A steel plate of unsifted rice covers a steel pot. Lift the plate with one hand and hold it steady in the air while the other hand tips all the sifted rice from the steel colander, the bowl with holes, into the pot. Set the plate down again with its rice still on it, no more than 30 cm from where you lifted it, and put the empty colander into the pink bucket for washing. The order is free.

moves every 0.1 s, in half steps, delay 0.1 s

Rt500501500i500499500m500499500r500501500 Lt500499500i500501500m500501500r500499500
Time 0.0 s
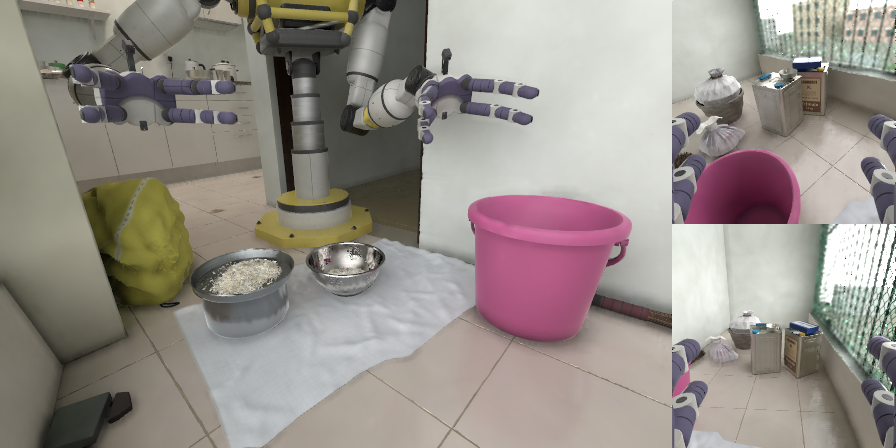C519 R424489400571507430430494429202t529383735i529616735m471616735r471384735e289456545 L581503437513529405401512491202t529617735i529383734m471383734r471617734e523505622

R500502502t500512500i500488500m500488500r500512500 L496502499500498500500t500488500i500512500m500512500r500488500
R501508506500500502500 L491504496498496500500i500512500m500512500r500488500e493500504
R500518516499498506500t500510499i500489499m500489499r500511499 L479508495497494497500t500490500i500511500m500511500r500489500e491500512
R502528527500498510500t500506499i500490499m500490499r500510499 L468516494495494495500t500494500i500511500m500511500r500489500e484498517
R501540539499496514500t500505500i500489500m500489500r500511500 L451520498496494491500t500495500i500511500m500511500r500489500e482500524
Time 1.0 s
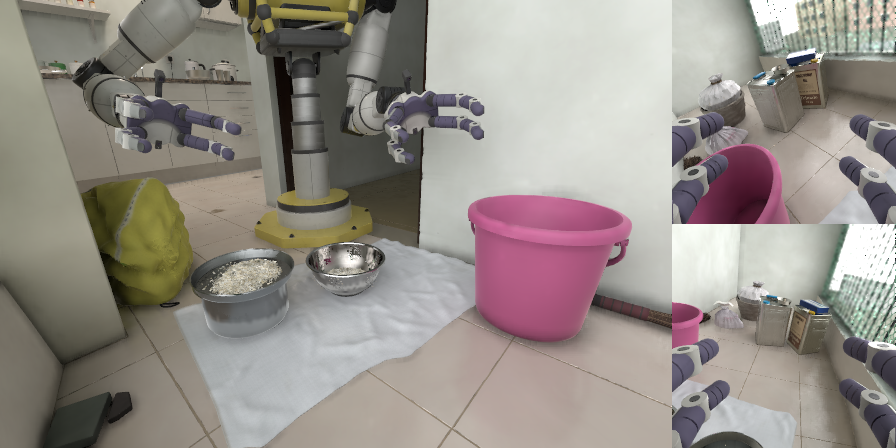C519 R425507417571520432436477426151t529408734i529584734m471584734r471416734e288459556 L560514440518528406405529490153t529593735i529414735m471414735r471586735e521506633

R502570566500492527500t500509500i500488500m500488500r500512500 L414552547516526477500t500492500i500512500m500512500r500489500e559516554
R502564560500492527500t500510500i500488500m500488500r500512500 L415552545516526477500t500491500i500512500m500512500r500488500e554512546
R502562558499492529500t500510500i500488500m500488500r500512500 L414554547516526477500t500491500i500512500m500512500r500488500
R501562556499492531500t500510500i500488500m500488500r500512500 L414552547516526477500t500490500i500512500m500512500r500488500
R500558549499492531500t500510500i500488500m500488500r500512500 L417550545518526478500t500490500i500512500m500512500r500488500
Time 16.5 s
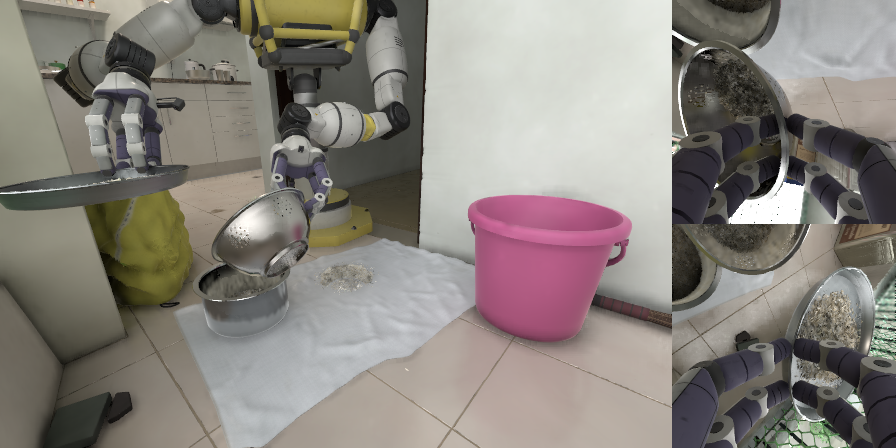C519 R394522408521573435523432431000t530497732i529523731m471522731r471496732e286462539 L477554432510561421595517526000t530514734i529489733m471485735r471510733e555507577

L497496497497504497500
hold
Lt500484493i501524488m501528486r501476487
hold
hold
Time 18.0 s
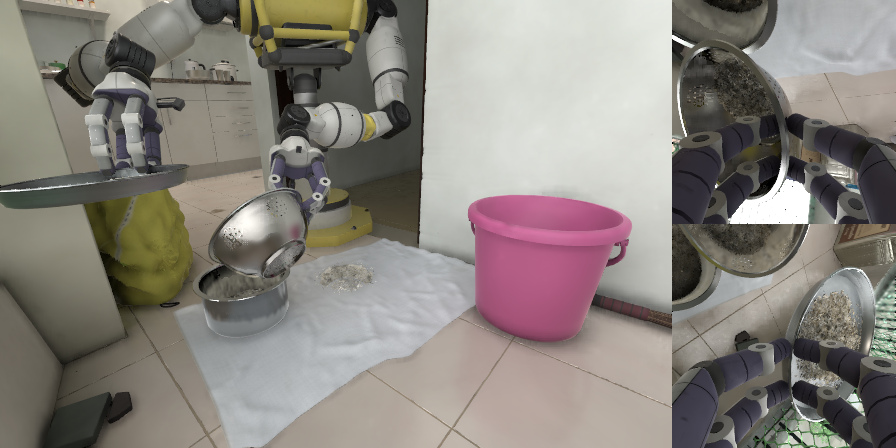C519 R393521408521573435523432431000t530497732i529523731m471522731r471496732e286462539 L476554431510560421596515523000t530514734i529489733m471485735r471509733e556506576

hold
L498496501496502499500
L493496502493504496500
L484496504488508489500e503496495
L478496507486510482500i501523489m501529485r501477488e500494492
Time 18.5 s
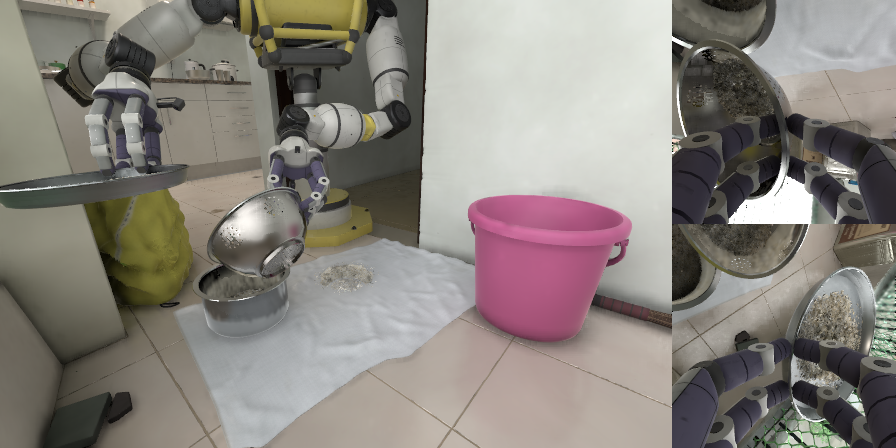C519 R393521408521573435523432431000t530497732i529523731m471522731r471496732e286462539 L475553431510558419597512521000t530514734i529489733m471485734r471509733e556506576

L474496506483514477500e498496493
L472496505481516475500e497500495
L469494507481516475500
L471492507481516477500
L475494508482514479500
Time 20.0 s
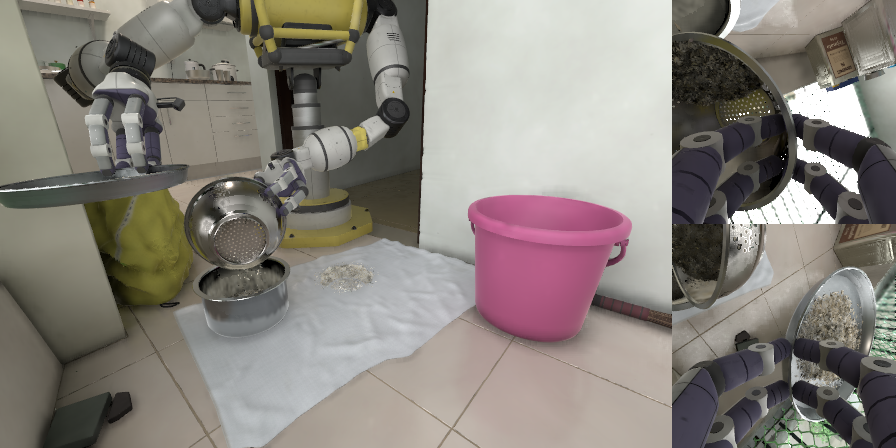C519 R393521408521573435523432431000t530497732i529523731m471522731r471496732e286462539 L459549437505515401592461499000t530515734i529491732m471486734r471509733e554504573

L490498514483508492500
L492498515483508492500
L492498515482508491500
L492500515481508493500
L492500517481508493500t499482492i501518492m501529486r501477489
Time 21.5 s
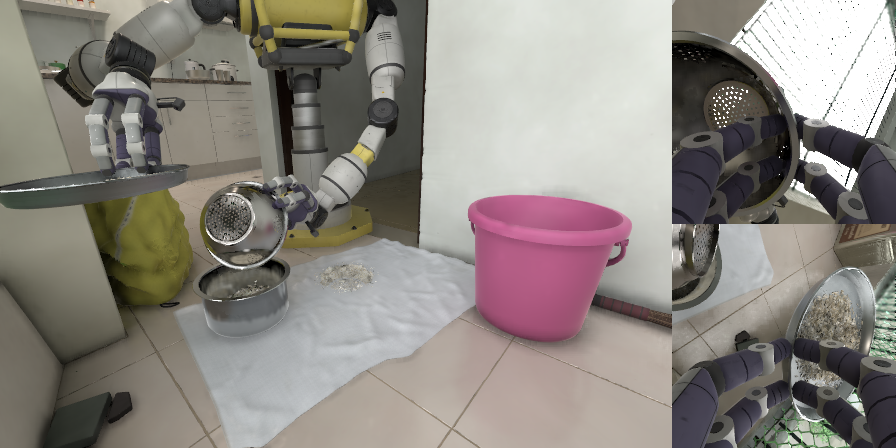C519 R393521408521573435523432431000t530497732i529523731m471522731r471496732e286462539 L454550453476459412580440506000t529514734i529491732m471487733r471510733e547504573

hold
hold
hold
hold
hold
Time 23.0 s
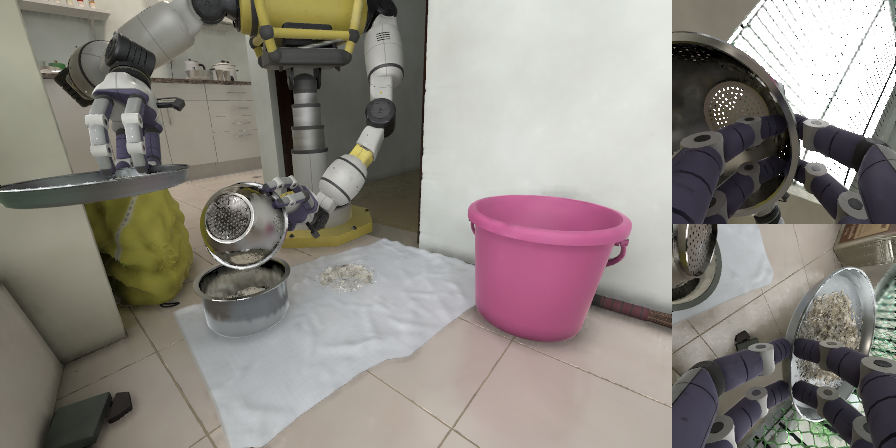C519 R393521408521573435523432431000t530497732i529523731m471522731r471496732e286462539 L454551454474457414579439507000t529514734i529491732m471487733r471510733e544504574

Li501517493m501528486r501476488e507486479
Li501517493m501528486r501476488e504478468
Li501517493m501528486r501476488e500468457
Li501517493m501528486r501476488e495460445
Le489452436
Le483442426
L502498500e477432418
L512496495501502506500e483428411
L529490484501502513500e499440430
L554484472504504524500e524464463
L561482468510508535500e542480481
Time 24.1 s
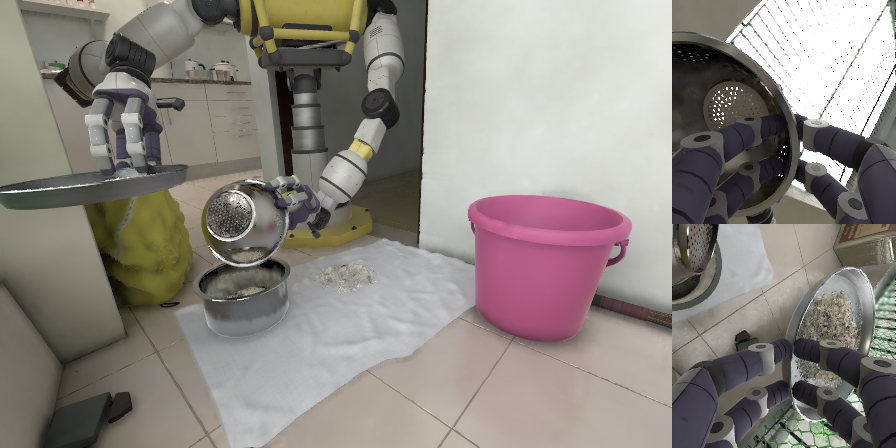C519 R393521408521573435523432431000t530497732i529523731m471522731r471496732e286463539 L457550453475457413583444504000t529514734i529491733m471487733r471510733e543496563

L564480466510508544500e544486490
R500498500 L565482469509508546500e541490494
L565488471509508548500e533492498
L562488472506508549500e524494502
R500498500498500500500 L559496471506506549500e513504507
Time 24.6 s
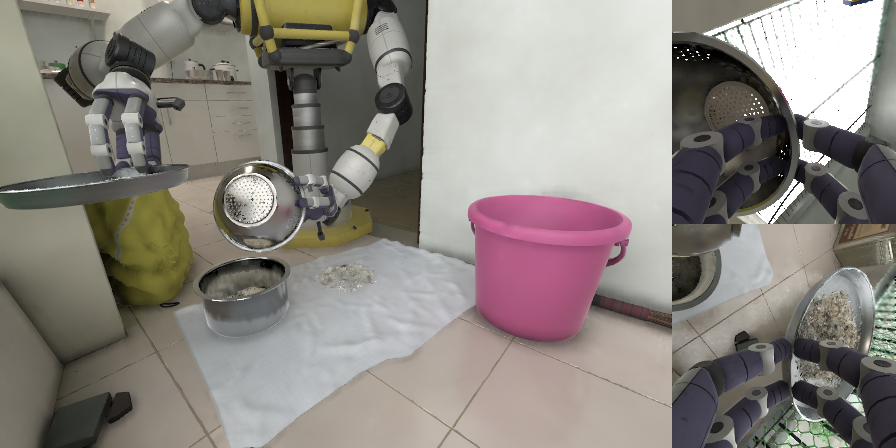C519 R394521408521573435523431431000t530497732i529523731m471522731r471496732e286462539 L475546444485459410598481492000t529514734i529491733m471487733r471510733e555492559

L552506474506504549500e503508513
L547512477505504548500e490510516
L547516477504502550500e485510519
L540516479504502550500e481510518
L533516481505500548500t500481491i501516493m501528486r501476488e482508516
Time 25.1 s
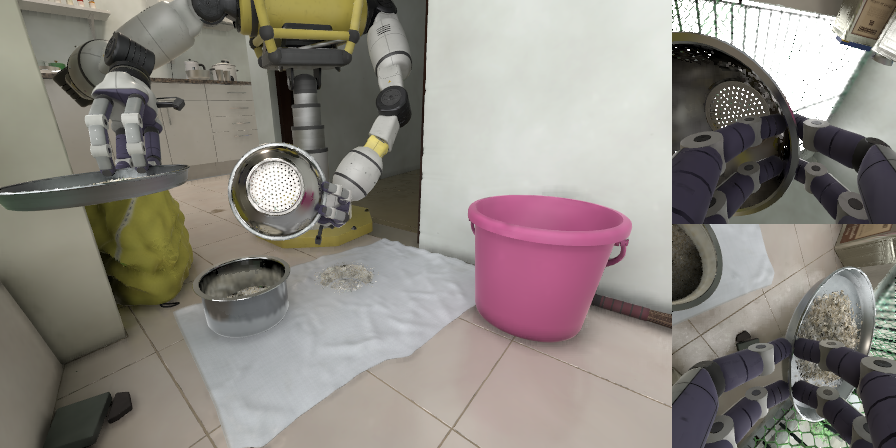C519 R394522408521573435523432430000t530497732i529523731m471522731r471496732e286462538 L488547437497459409597522487000t529514734i529491733m471487733r471510733e555495561

L530514480505500548500e480504514
L527512482504500550500e478504513
L523510481502498550500e475502510
L521508481502498550500e476502506
L515506481500498549500e476498506
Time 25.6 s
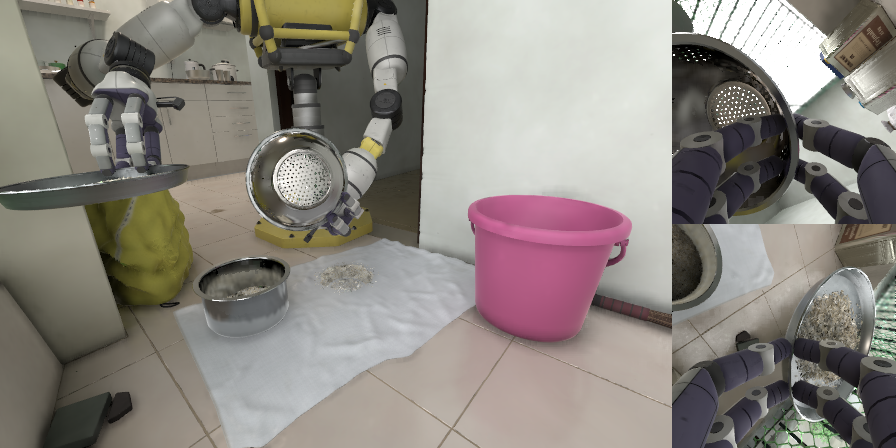C519 R394522408521573435523432430000t530497732i529523731m471522731r471496732e286462538 L498551432514465407575565487000t530514734i529491733m471487733r471510733e549497564

L515500481500496549500e476496504
L511498480500496549500i501516493m501528486r501475487e480496499
L509496480498494549500e482492498
L507492479496494549500e480490497
L505488479496494549500e483490494
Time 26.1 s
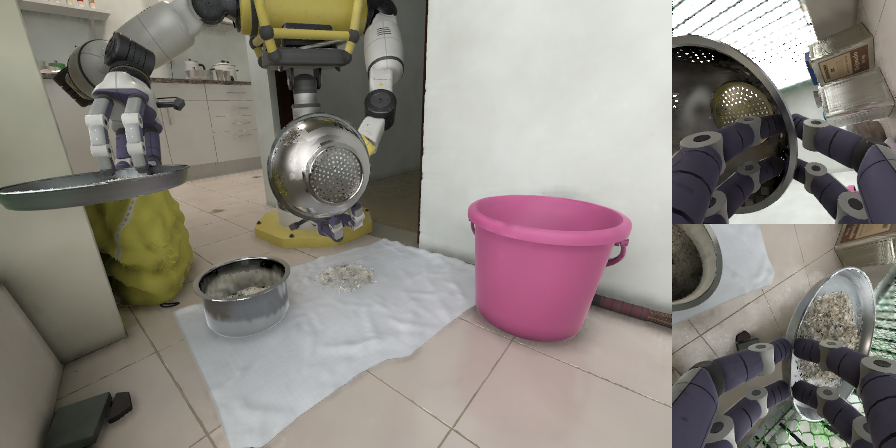C519 R394522408521573435523432430000t530497732i529523731m471522731r471496732e286462538 L502552426531474408539591487000t530514734i529490733m471487733r471510733e543497564

L506482477494494548500t499481491i501517493m501528486r501476488e485486492
L504480474494492548500
L504476474492492548500
L506472475492492548500i501518492m501528486r501476488e497482481
L514472477490492547500e509482480
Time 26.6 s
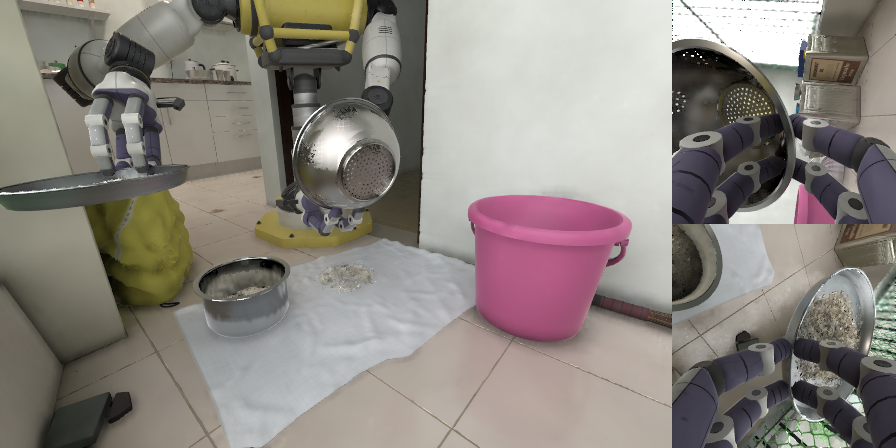C519 R394522408521573435523432430000t530497732i529523731m471522731r471496732e286462538 L504548421544486412500599484000t529513734i529489733m471487733r471510733e538494562

L520472478489492545500
L531478483487492544500
L538478487485494544500
L542476490483494543500
L544472490483492543500i501519492m501527486r501476488
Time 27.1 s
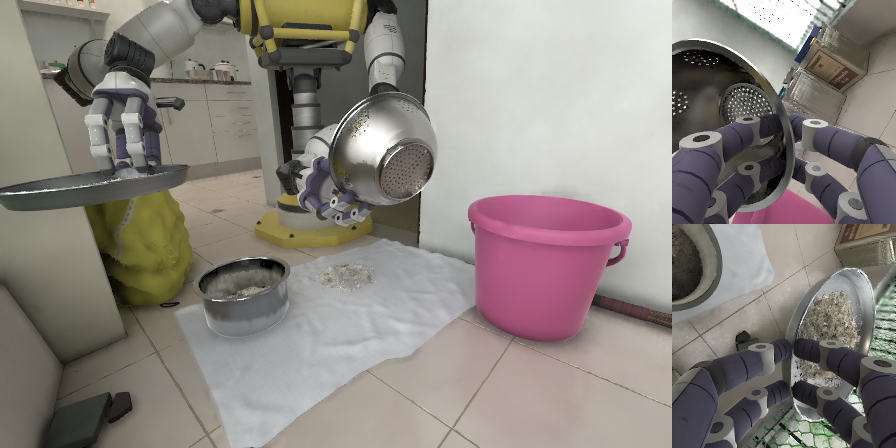C519 R394521408521573435523432430000t530497732i529523731m471522731r471496732e286462538 L512542415555501416455585472000t529513734i529489733m471487733r471510733e544491558

L548470489484492541500e546498497
L552468488484492541500e550498498
L556464489482490541500i501520491m501527486r501476488e549502502
L558464490482490541500e546504505
L562464491482488541500e548504508
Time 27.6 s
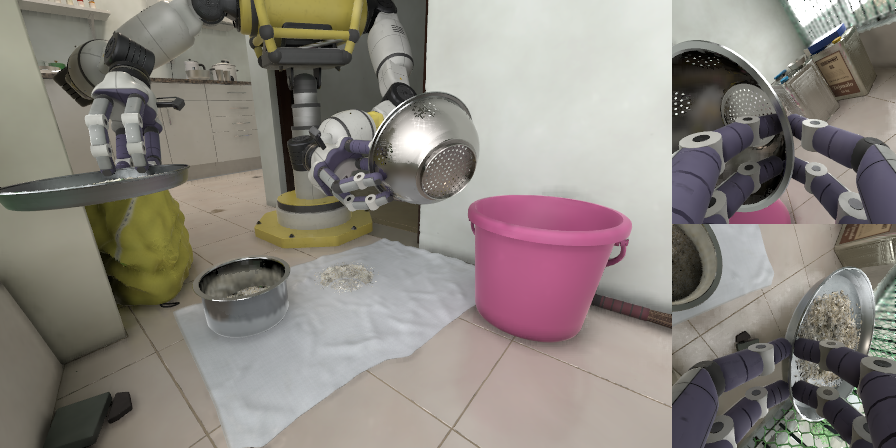C519 R394522408521573435523432430000t530497732i529523731m471522731r471496732e286462538 L526534413558514420428555458000t529512733i529488734m471487733r471510733e558492559

L564460489480488540500t500484492i500525487m500525488e547506511
L506500499496498501500
R500502502
R500498502 L504498501
hold
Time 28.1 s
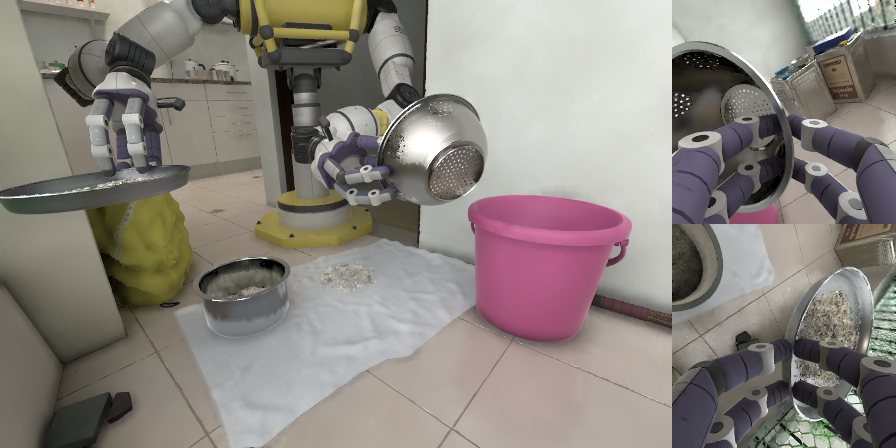C519 R394522408521573435523432430000t530497732i529523731m471522731r471495732e286462538 L527533413558517420424548455000t529512733i529488734m471487733r471510733e561493560

hold
L500498500498500501500e497506505
R500498500 Le491512512
Le488512514
hold
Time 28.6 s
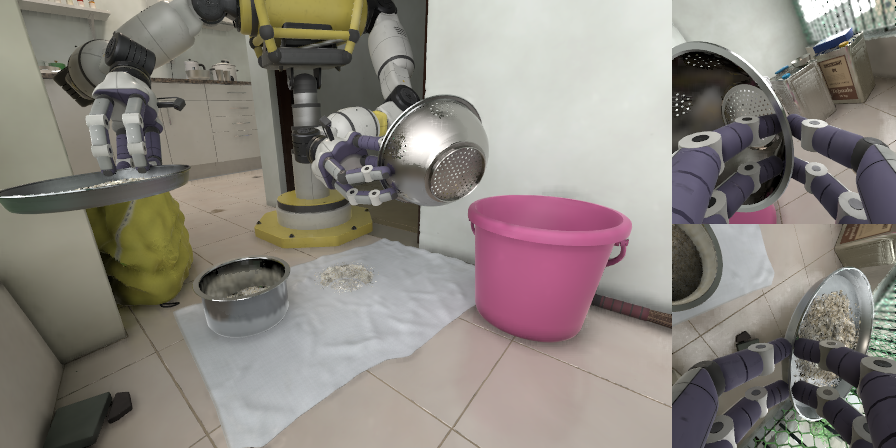C519 R394522408521573435523432430000t530497732i529523731m471522731r471495732e286462538 L527533413558517420424546455000t529512733i529488734m471487733r471510733e561494561

R500498500 L500500502
hold
hold
hold
L500498500498500501500e494506507
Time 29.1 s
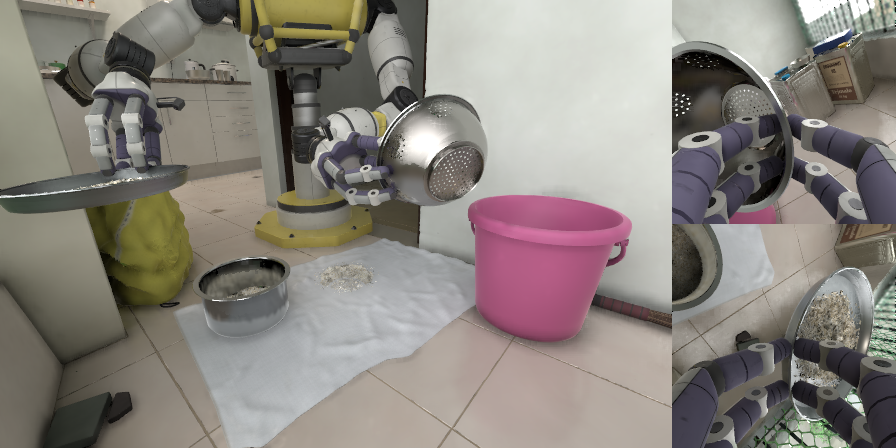C519 R394522408521573435523432430000t530497732i529523731m471522731r471495732e286462538 L527533413557517420424546455000t529512733i529488734m471487733r471510733e560495562

Le483518520
Le474528531
Le467530535
Le464528537
Le462526536
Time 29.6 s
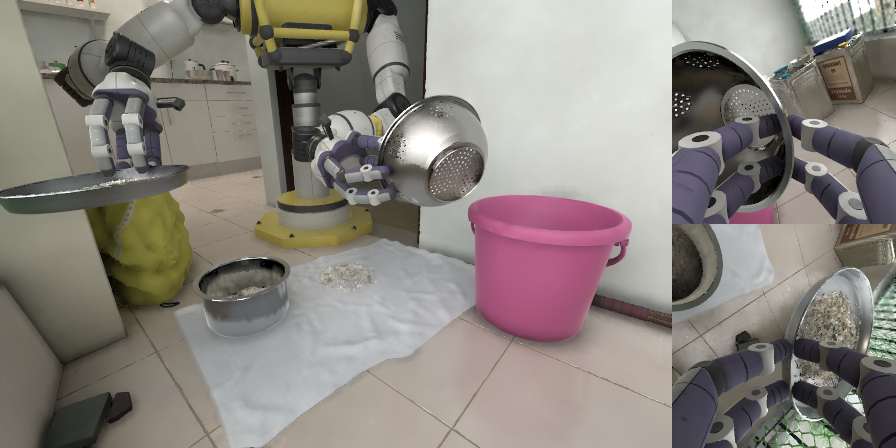C519 R394522408521573435523432430000t530497732i529523731m471522731r471495732e286462538 L527533412557518420423545455000t529512733i529488734m471487733r471510733e555500568

Le465524533
hold
hold
hold
hold
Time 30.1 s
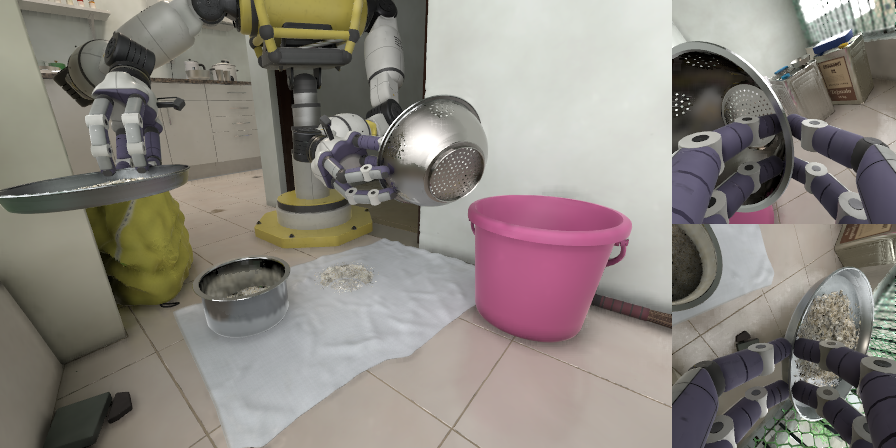C519 R394522408521573435523432430000t530497732i529523731m471522731r471495732e286462538 L527533413557517420423545455000t529512733i529488734m471487733r471510733e549504574

L502496499498500501500
L508490500496498507500
L515484498495496513500
L524478496493494521500
L532472494491492527500
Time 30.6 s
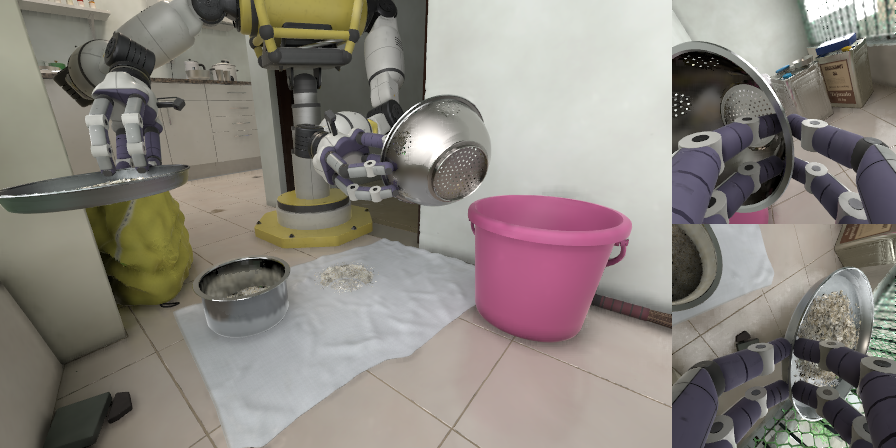C519 R394522408521573435523432430000t530497732i529523731m471522731r471495732e286462538 L529531412557519420421537452000t529512733i529488734m471487733r471510733e550505575

L538470495491490529500
L540468495489490528500
L542466496488490530500
L544466496488490530500
L545466494488488530500
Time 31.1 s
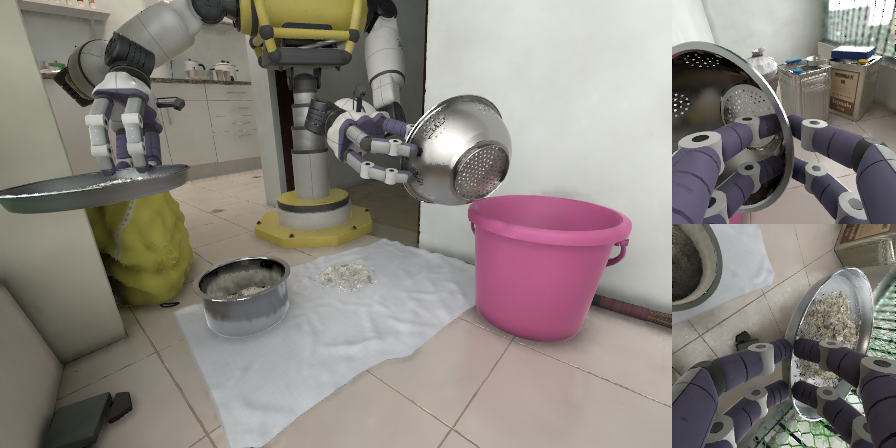C519 R394522408521573435523432430000t530497732i529523731m471522731r471495732e286462538 L538524411557529423418512444000t529512733i529488734m471487733r471510733e552506577

L548468495488488530500
L550466496487488528500e507498498
L552468496487486528500e509498496
L554468497487486528500
R500498502 L558470498489486528500
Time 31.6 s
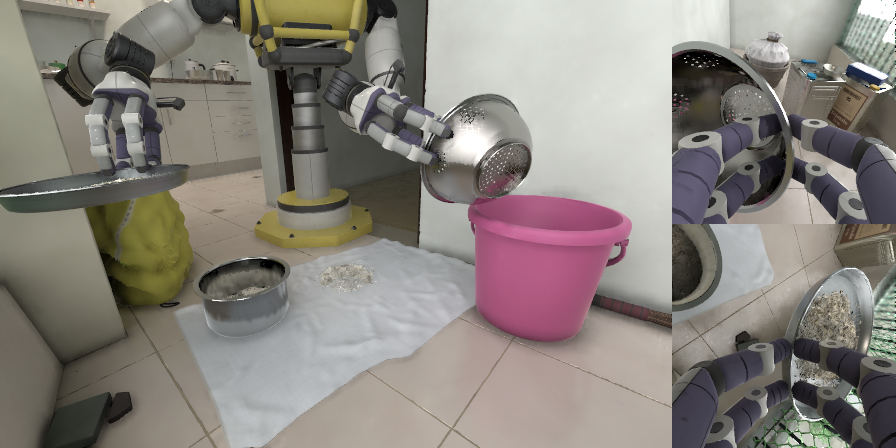C519 R394521408521573435523432430000t530497732i529523731m471522731r471495732e286462539 L551516410554538425425482436000t529512733i529488734m471487733r471510733e554507578

L560468498487486528500
L558470500487486528500e507498498
L559472502487486526500e505498497
L557474502488486524500e484500500
L549480502491488520500e462502503
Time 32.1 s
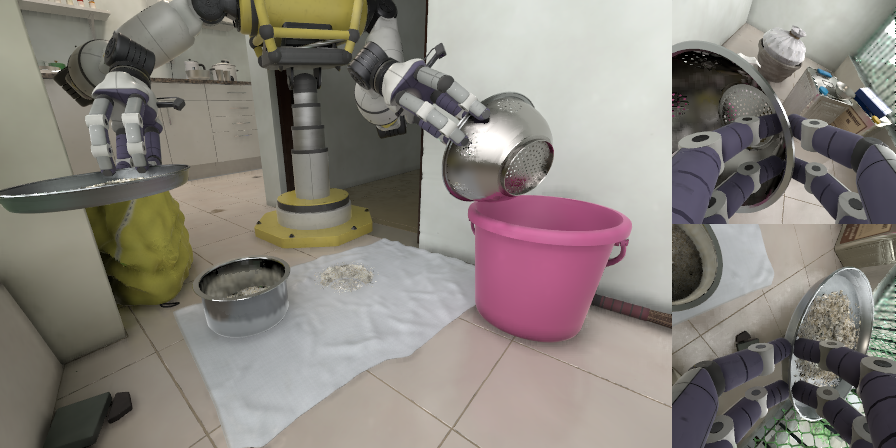C519 R394521408521573435523432430000t530497732i529523731m471522731r471495732e286462539 L566509410551545427442455432000t529512733i529488734m471487733r471510733e555507578

L534486502493492513500e468502503
L522490503495494505500
L510496502496496501500
hold
hold
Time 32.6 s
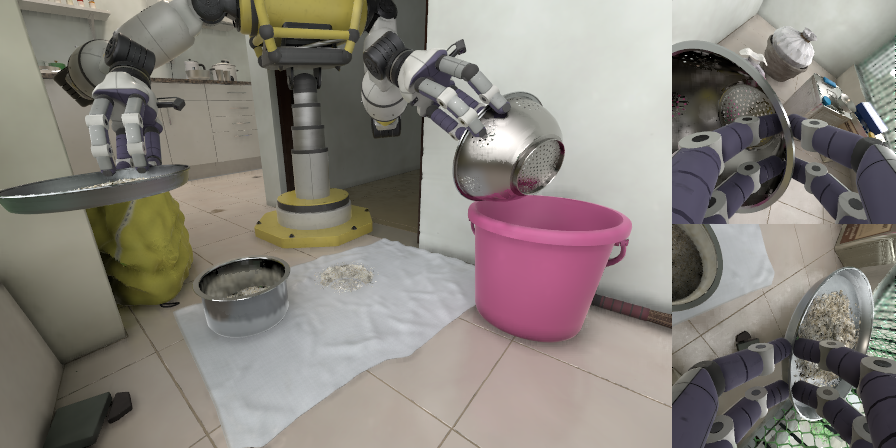C519 R394522408521573435523432430000t530497732i529523731m471522731r471495732e286462539 L575506410550548428454444431000t529512733i529488734m471487733r471510733e551508580

R502504507 L507500498500496498500
R506514516 L516500496500494498500
R515530532 L530502495502492500500
R521542548 L544504496501488502500e484490482
R526552562 L557504495500486502500e474488479
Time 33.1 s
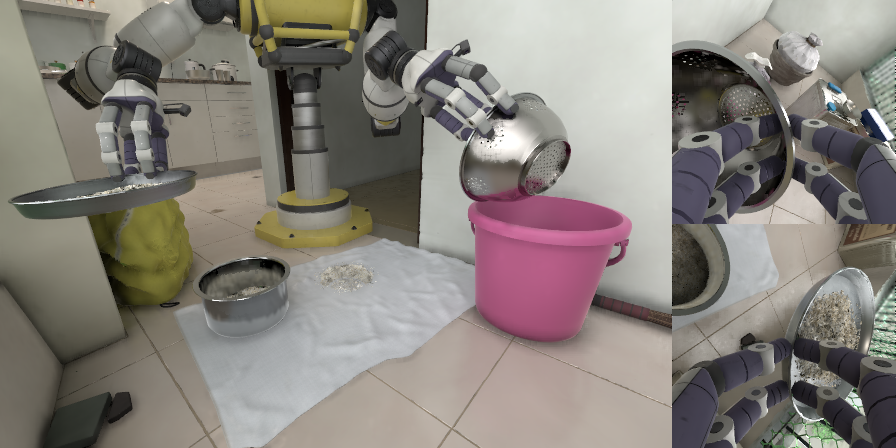C519 R396526413521573436523432430000t530497732i529523731m471522731r471495732e286464541 L580506409553549431458444429000t529512733i529488733m471487733r471510733e550507578

R528560569496500501500 L563504495500486502500e474486479
R528560569 L565504495500488502500e481484479
R530562571 L565506497501488502500e485484478
R528564569498498500500 L562508499500488502500i500525488m500526487e493486480
R530564569 L560510498500490502500e500490484
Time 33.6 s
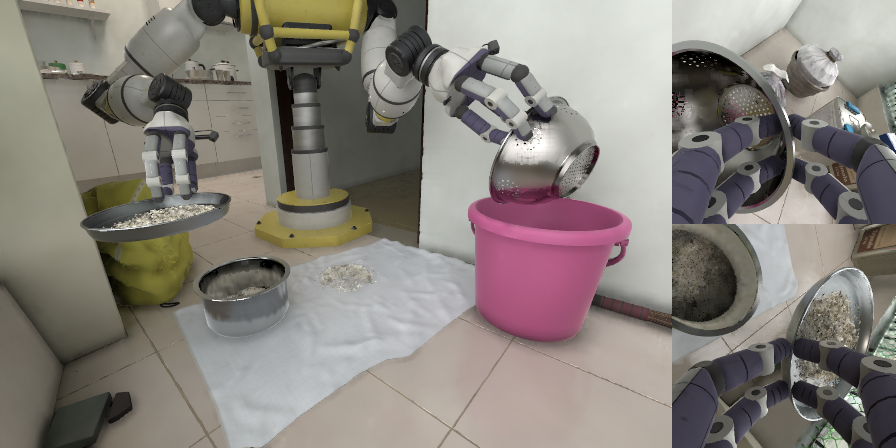C519 R403543431520573435524432431000t530497732i529523731m471522731r471495732e291476555 L597508408559551437469443424000t529512733i529488733m471487733r471510733e545503573

R530562569 L551518500500494502500e503494488
R529564573498500500500 L541530502501496504500e503498495
R528562571 L522546501501498506500e500502502
R531564576498498500500t499507497i501478489m501480491r501515493 L514558501501500506500e498506508
R529564573e526530560 L507564504501502506500e497508512
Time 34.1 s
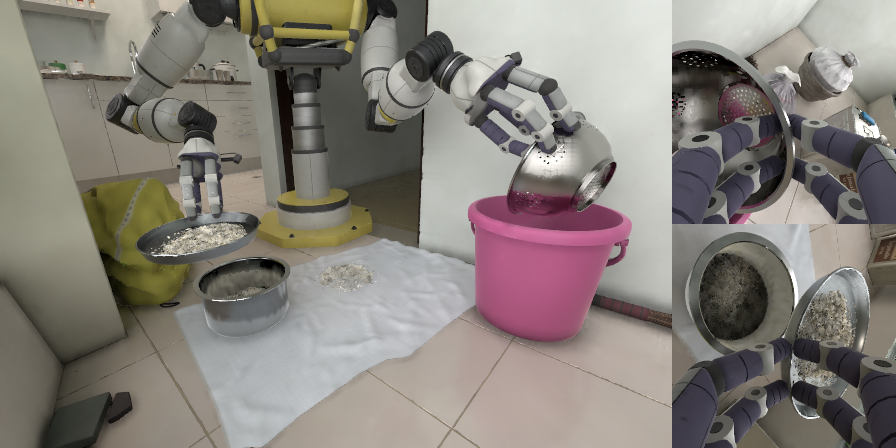C519 R410559447520573435525432431001t530497732i529523731m471522730r471494733e298487570 L607515408559555440475442423000t529512733i529488734m471487733r471510733e545502571

R528564571 L503566503501504506500e497508512
R525564564498500500500 L504564501501504506500e498506510
R525562558 L504562501501502506500e499504506
R520564546i501478489m501481491r501516492 L503560503501502506500e500504502
R516564537498498500500i501479489m501483492r501517492 L501550502501502506500e500504502
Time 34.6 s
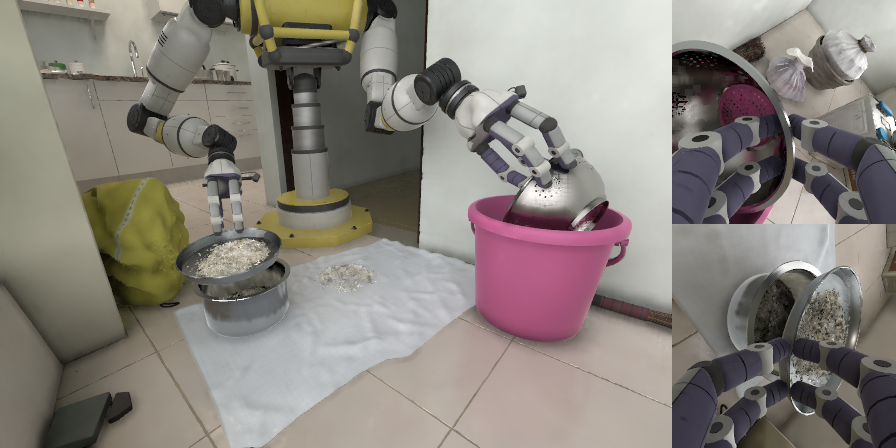C519 R418578466519573435525432431000t529496733i529518729m471514727r471496732e306495586 L609535408553559439478441422000t529512733i529488734m471487733r471510733e544503573

R510560525t500513493i500490498m500492498r500522488 L502534500
R506556518502500500500m500491498r500523488 L502522500501500502500
R503542511t501495502i500510507m500510507r500495502 L502510500
R501522504i500508506m500509507
Ri500506506m500505505
